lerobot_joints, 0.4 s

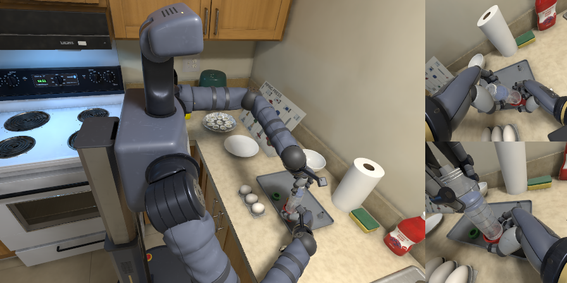R joints 25 34 -43 90 80 -32 24, 544 -51 959, -12 82 -56, 99 15 0, 31, tips 16 15 124, 15 77 125, 6 45 63, -10 43 56, -22 42 51. L joints 89 5 -98 91 54 -94 111, 543 -44 1082, 0 -1 -100, -92 -39 0, 38, tips 16 -19 124, 24 -72 125, 6 -72 126, -10 -43 55, -22 -42 51. Torso joints 828. Base. Camera 50 -524 1719, 21 77 -61, 98 -20 9
{"right_j1.pos": 25.1, "right_j2.pos": 33.9, "right_j3.pos": -42.6, "right_j4.pos": 90.0, "right_j5.pos": 80.1, "right_j6.pos": -32.4, "right_j7.pos": 23.5, "right_grip.pos": 32, "right_thumb_x.pos": 16.4, "right_thumb_y.pos": 15.2, "right_thumb_z.pos": 124.0, "right_index_x.pos": 15.5, "right_index_y.pos": 77.3, "right_index_z.pos": 125.2, "right_middle_x.pos": 6.1, "right_middle_y.pos": 44.6, "right_middle_z.pos": 62.9, "right_ring_x.pos": -10.4, "right_ring_y.pos": 42.9, "right_ring_z.pos": 55.7, "right_little_x.pos": -22.0, "right_little_y.pos": 41.8, "right_little_z.pos": 50.7, "left_j1.pos": 89.3, "left_j2.pos": 5.1, "left_j3.pos": -98.2, "left_j4.pos": 91.2, "left_j5.pos": 54.2, "left_j6.pos": -94.4, "left_j7.pos": 110.6, "left_grip.pos": 40, "left_thumb_x.pos": 16.3, "left_thumb_y.pos": -18.7, "left_thumb_z.pos": 124.4, "left_index_x.pos": 24.2, "left_index_y.pos": -71.7, "left_index_z.pos": 125.4, "left_middle_x.pos": 6.4, "left_middle_y.pos": -71.8, "left_middle_z.pos": 125.7, "left_ring_x.pos": -10.4, "left_ring_y.pos": -43.4, "left_ring_z.pos": 55.5, "left_little_x.pos": -22.0, "left_little_y.pos": -41.7, "left_little_z.pos": 50.9, "t1.pos": 827.9, "forward.pos": 0.0, "left.pos": 0.0, "turn_left.pos": 0.0}

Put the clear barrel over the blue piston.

{"right_j1.pos": 25.2, "right_j2.pos": 33.7, "right_j3.pos": -42.7, "right_j4.pos": 89.5, "right_j5.pos": 80.3, "right_j6.pos": -32.5, "right_j7.pos": 23.2, "right_grip.pos": 16, "right_thumb_x.pos": 16.9, "right_thumb_y.pos": 36.4, "right_thumb_z.pos": 119.9, "right_index_x.pos": 16.9, "right_index_y.pos": 56.2, "right_index_z.pos": 121.1, "right_middle_x.pos": 6.1, "right_middle_y.pos": 44.6, "right_middle_z.pos": 62.9, "right_ring_x.pos": -10.6, "right_ring_y.pos": 43.2, "right_ring_z.pos": 55.3, "right_little_x.pos": -21.4, "right_little_y.pos": 41.0, "right_little_z.pos": 51.3, "left_j1.pos": 88.6, "left_j2.pos": 4.9, "left_j3.pos": -98.6, "left_j4.pos": 90.6, "left_j5.pos": 53.7, "left_j6.pos": -93.9, "left_j7.pos": 110.5, "left_grip.pos": 24, "left_thumb_x.pos": 16.2, "left_thumb_y.pos": -39.7, "left_thumb_z.pos": 119.4, "left_index_x.pos": 22.0, "left_index_y.pos": -61.7, "left_index_z.pos": 123.3, "left_middle_x.pos": 6.4, "left_middle_y.pos": -60.6, "left_middle_z.pos": 121.4, "left_ring_x.pos": -10.6, "left_ring_y.pos": -43.7, "left_ring_z.pos": 55.2, "left_little_x.pos": -21.6, "left_little_y.pos": -41.7, "left_little_z.pos": 51.0, "t1.pos": 827.5, "forward.pos": 0.2, "left.pos": 0.0, "turn_left.pos": 0.0}
